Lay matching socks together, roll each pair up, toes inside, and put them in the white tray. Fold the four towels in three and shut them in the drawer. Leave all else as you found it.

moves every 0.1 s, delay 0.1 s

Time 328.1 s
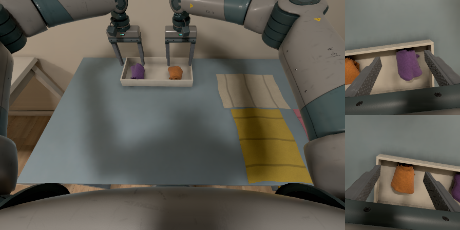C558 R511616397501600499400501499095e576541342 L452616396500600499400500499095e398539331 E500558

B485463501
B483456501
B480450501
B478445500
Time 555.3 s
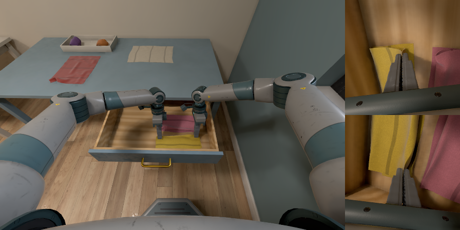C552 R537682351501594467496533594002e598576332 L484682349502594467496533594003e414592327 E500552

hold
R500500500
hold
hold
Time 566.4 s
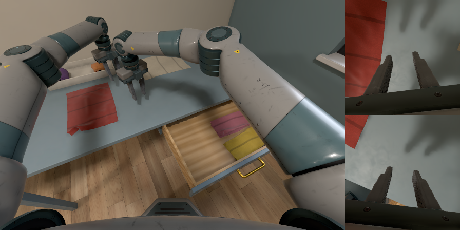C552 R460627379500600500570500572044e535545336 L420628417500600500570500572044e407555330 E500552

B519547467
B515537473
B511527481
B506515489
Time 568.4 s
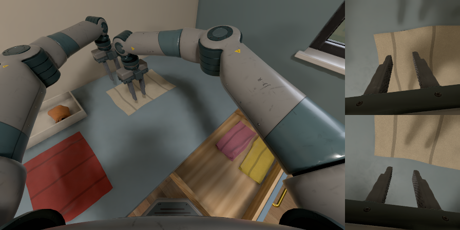C553 R460627378500600500570500572044e534545335 L420628417500600499570500572044e405555330 E500552

B518508489
B510505494
hold
hold
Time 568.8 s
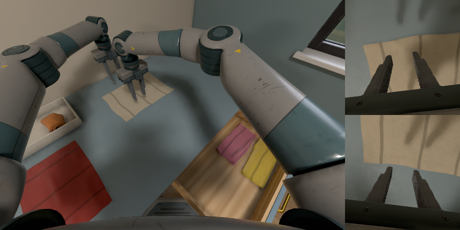C553 R460627378500600500570500572044e534545336 L420628417500600499570500572044e405555331 E500552

hold
hold
hold
hold
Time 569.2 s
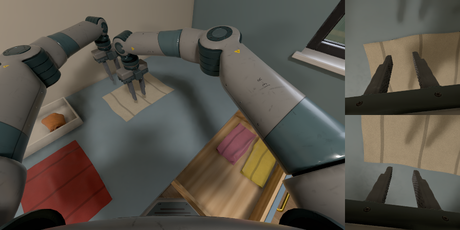C552 R459627379500600500570500572044e533545337 L420627417500600500570500572044e405555333 E500552

hold
hold
R500506498 L500505498
R499515499 L499515498
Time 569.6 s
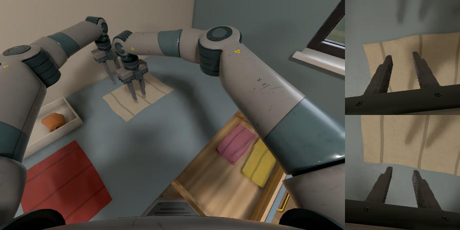C552 R459627379500600500570500572044e533545337 L420627417500600500570500572044e405555333 E500552

R496528499500501500500 L498528499
R495536499 L497536499500501500500
R494542498 L496541499
R493542498500501500500 L496541499501501500500
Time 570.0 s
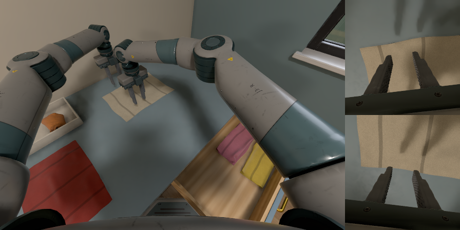C552 R458637379500600500570500571044e531550336 L419637417500600499570500571044e406559333 E500552

R495537498 L497535499
R496529498 L498527498501501501500
R498517499 L499516498
R500507499
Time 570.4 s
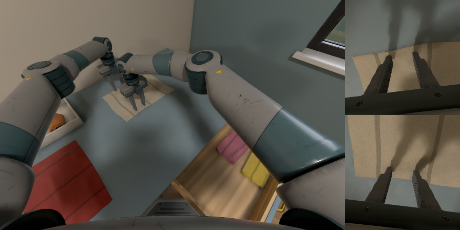C552 R456649378500600499571500571044e526559334 L417649418500600500571500571044e410567333 E500552

hold
hold
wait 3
R501500498 L501500497
L501501497
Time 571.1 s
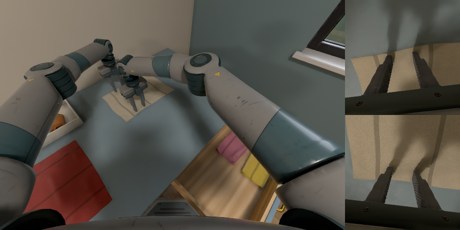C552 R456650379500600500571500571044e525561334 L417650418500600500571500570044e410568333 E500552

R501502498 L501503497
R501502499 L501503498
R501502499 L501503498
R501503499500500500497
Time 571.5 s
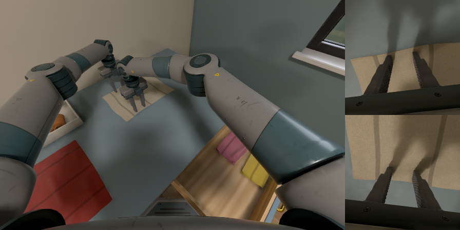C552 R455651379500600500571500571044e525561334 L417651418500600500571500570045e411568334 E500552

R501503499500500500509
hold
R501502499
L501502498
hold
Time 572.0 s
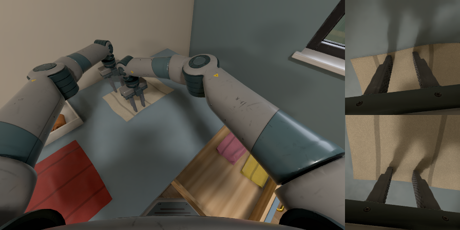C552 R455651379500600500571500571043e524562334 L417651418500600500571500570044e412569334 E500552

hold
hold
hold
L501502498501500499500
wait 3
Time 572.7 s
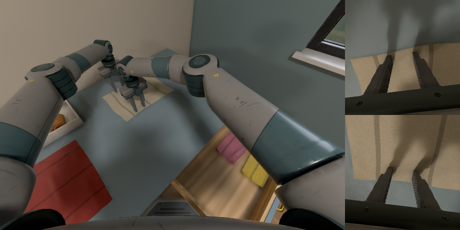C552 R455651379500600500571500571043e524562334 L417651418500600501571499570045e410569334 E500552

L501502498500500500497
L501502498500500500490
L501502498500500500505
L501502498500500500509
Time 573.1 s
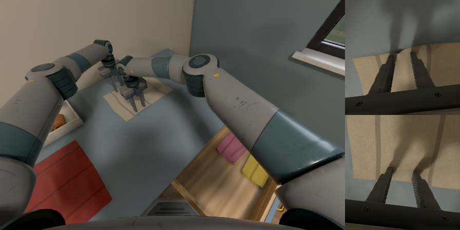C552 R455651379500600500571500571043e524562334 L417651418500600501571500570035e410569334 E500552

hold
hold
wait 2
R502502499500500500494 L501502497500500500494
hold
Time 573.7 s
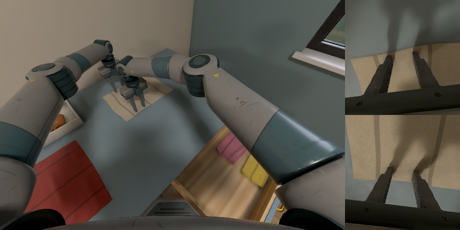C552 R455651379500600500571500571043e524562334 L417651418500600501571500570044e411569334 E500552

R502501499 L501502498500500500497
L501501498500500499490
R501502499500500500494 L501501498500500499496
hold
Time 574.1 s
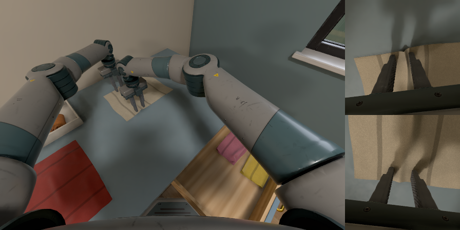C552 R455651379500600500571500571037e525562334 L417651418500600500571500571028e411568334 E500552

L501502497
R502501499
R502501499500500501493 L501502497500500500493
hold
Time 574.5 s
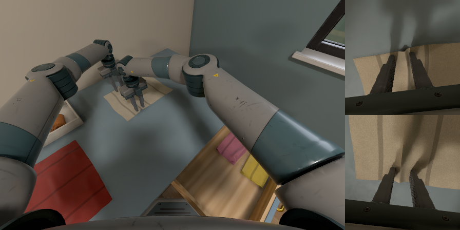C552 R455651379500600500571500571031e524562334 L417651418500600501571499571032e411569334 E500552

R502502499
hold
R501502499500500500494 L501502498500500500494
hold
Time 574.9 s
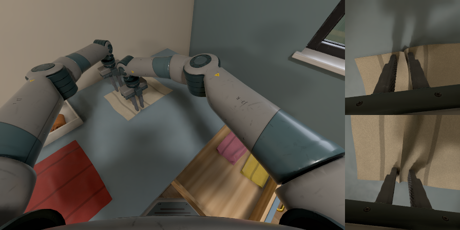C552 R455651379499600500571500571025e525562334 L417651418500600500571499571025e411569334 E500552

hold
hold
R501501499500500500494 L501501498501500500494
R501502499
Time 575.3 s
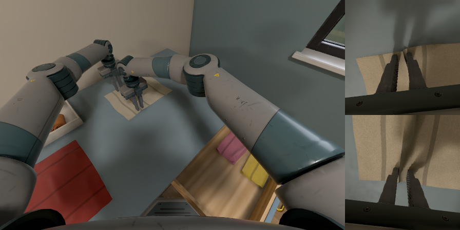C552 R455651379500600500571500571019e525562334 L417651418500600500571500571019e411569334 E500552

R501502499500500500497 L501502497500500500497
hold
R502501499500500500497 L501502497500500500497
hold
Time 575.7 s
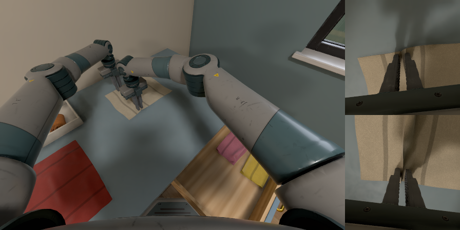C552 R455651379500600500571500571007e525562334 L417651418500600501571499571009e410569334 E500552

R502502499
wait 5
R502501499
hold
R502502499
hold
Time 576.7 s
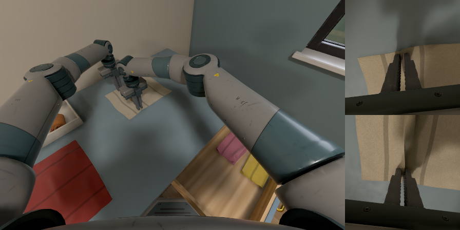C552 R455651379500600500571500571007e525562334 L417651418500600501571499571009e410569333 E500552

hold
hold
hold
hold
hold
hold
hold
R502501499
hold
R502502499
hold
hold
hold
hold
hold
hold
hold
hold
hold
R502501499
hold
R502502499
hold
hold
hold
hold
hold
hold
hold
hold
hold
hold
R502501499
hold
R502502499
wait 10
R502501499
hold
hold
R502500499 L500500497
R502499499 L500499497
hold
R502498499500501500495
hold
L500499497500500500495
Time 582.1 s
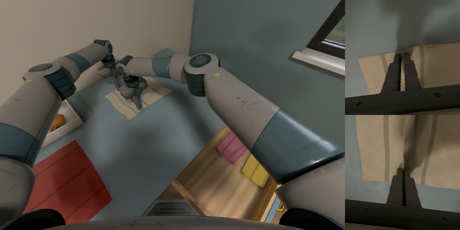C552 R456651379500600500571500570002e525561334 L417651418500600501571499571008e409568333 E500552

hold
hold
L501499498
hold
hold
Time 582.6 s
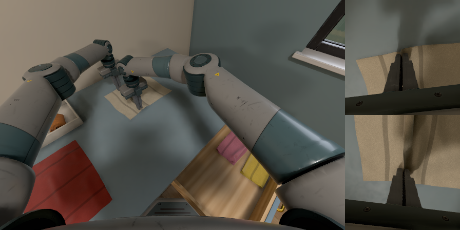C552 R456651379500600500571500570002e525561334 L417651418500600501571499571003e409568333 E500552

hold
R501492499 L502491498
R502483499501499500500 L502482498
R503470500 L503468498
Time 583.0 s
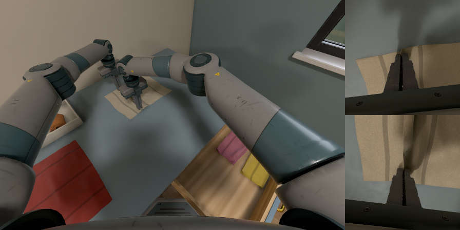C552 R456650379500600500571500570002e525561334 L417650418500600501571499571003e410568333 E500552

R505460500 L504458497
R507453501500498500500 L505452496499499500500
R508451501 L505450496499498501500
R510451500499496500500 L507451494499496501500
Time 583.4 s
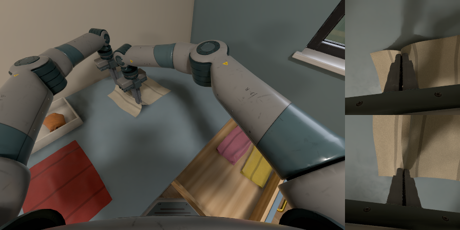C552 R457637379500600501570499571002e529553336 L418637418500600501570499571003e406562332 E500552

R513452500499496500500 L508451493499496500500
R516453499500495500500 L510452491500495500500e496475501
R517453497500495500500 L511452490500496500500
R520454496500495500500 L512453489500495500500
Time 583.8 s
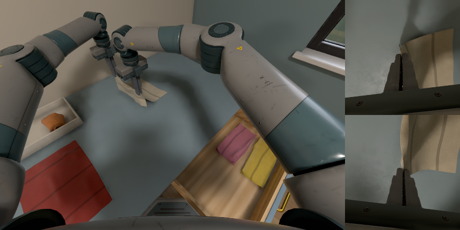C552 R461621380500600501567499575002e534543337 L421621416500600500567500574003e403554332 E500552

R521454495499495500500 L514454487499495500500
R524456495499494500500 L516456485499494500500
R527458494499492500500 L518458483500492500500
R529460491500491500500 L520461479500491500500
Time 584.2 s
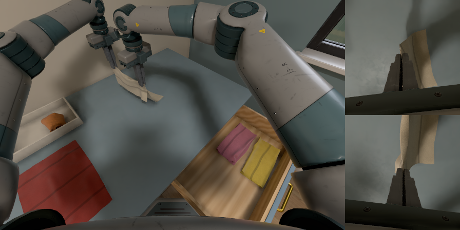C552 R469605378500600501561500580002e545531338 L426604412499600500561500579003e399545330 E500552

R532463489500491500500 L522462476500491499500e493483496
R534466487500491500500 L525465472499491499500e494483496
R536468486499491500500 L525467470499491500500
R537472484499491500500 L527472467499491500500
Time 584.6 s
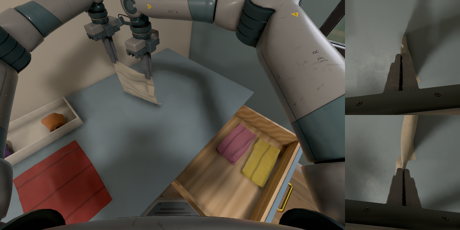C552 R478594376499600501553499585002e554526338 L432594405500600501554500584003e396541329 E500552

R538475483499491500500 L527475466499491500500
R538481482499490499500 L528481463499490500500
R539485481499489499500 L529486461499489500500
R538490480500488500500 L529489460500488499500
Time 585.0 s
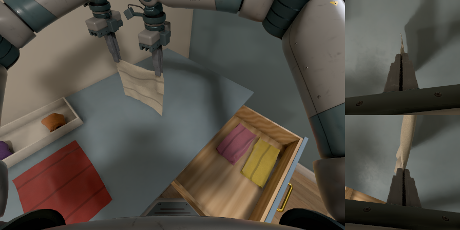C552 R490587370499600501543499590002e568520338 L441587394499600500544500590003e392537327 E500552

R537492480500488500500 L529492459500488499500e493492495
R536494479499488500500 L528493458499488499500e494484494
R535494479499489500500 L528494457499489500500e498483496
R534496479499489500500 L528496457499489500500
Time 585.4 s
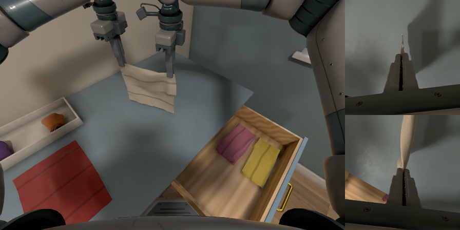C552 R502585364499600501530499595002e581519336 L450584381500600501531499595003e389535324 E500552

R534496479500489500500e533499491 L528497458499488500500
R533497479500489499500e533499490 L528498459499489499500
R533498478500489499500e532500490 L529499459499489499500
R532499477499490499500e531503490 L529499458499490499500
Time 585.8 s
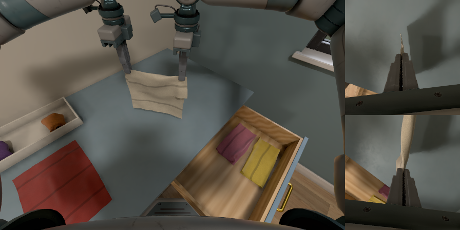C552 R514583357499600501516499599002e596518332 L461583366500600501517499599003e388531323 E500552

R532500477499490500500e531504489 L529499458499490500500
R531500478499490500500 L530499459499490500500
R530499479499490500500 L529499460499490500500
R525499482500491500500 L525499466499492500500
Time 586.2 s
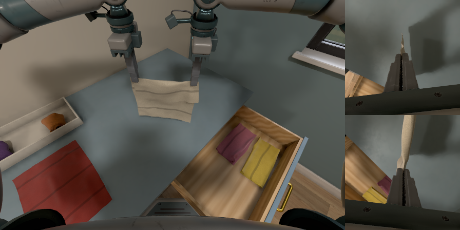C552 R523583351499600501506499600002e604518329 L469583354499600500507500600003e390529324 E500552

R519499485500493500500 L519499473500494500500
R511499491 L511499483500496500500
R505499495
hold
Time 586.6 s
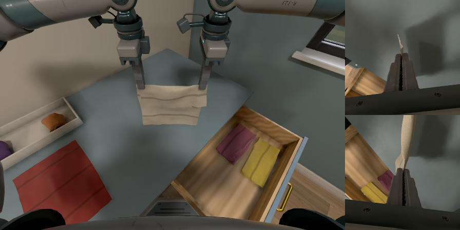C552 R529583347499600501499499600002e612519325 L475583346499600500500500600003e394528326 E500552

hold
hold
hold
hold
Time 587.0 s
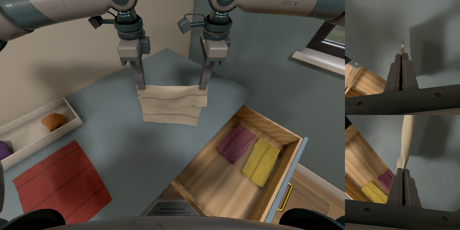C552 R530583346499600500499500600002e612519325 L475583346499600500499500600003e394527326 E500552

hold
R499500499
L499500500
hold
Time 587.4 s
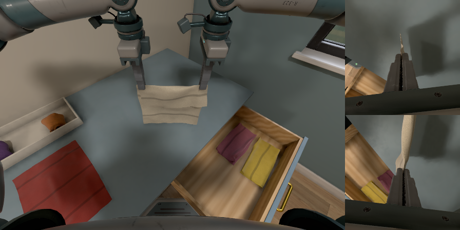C552 R529583346499600500499500600002e612519325 L475583346499600500499500600003e394527326 E500552

hold
R500499498 L500499499
hold
hold
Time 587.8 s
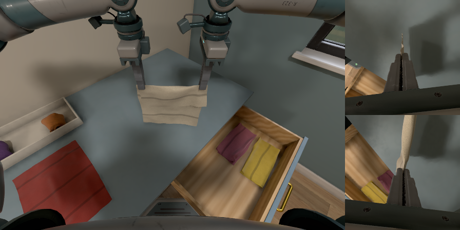C552 R529584346499600500499500600002e612519325 L475583346499600500499500600003e394528326 E500552

B497499502
B489495507
B478489515
L501497495 B467483522
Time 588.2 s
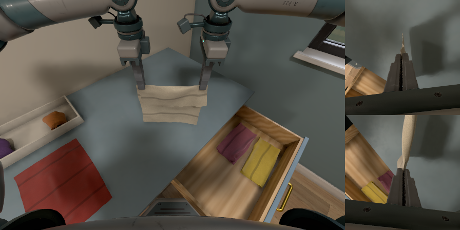C553 R529584346499600500499500600002e613519324 L475583345499600499499501600003e394527326 E500552

B457479528
B449475534
B444472538
B442470540
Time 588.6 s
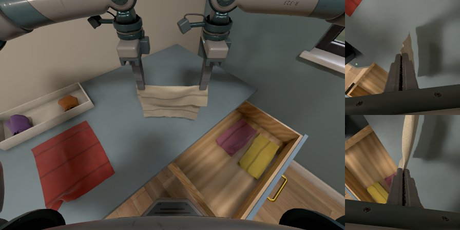C552 R529583346499600500499500600002e613519326 L475583345499600500499500600003e394527330 E500552

B443471539
B445472538
B450474534
B456478530
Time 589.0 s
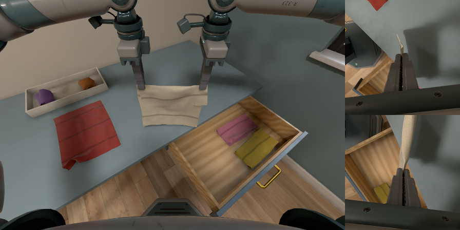C552 R529583347499600500499500600002e612519326 L475583346499600500499500600003e394528327 E500552

B466483523
R499500501 B476489516
B488495508
B496495505
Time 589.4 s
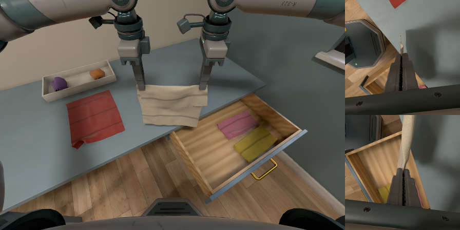C552 R529583347499600501499499600002e611520327 L475583347499600500499500600003e393528329 E500552

B496487509
B491475519
B487463527
B483453533
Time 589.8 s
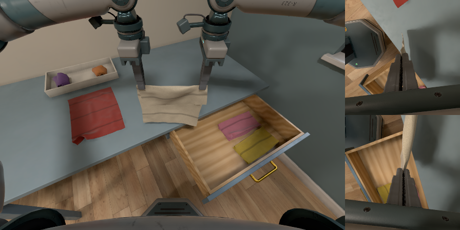C553 R530584346500600500499500600002e613519323 L475584345500600499499501600003e395528327 E500552

B480445539
B479440543
B480438545
B480439544
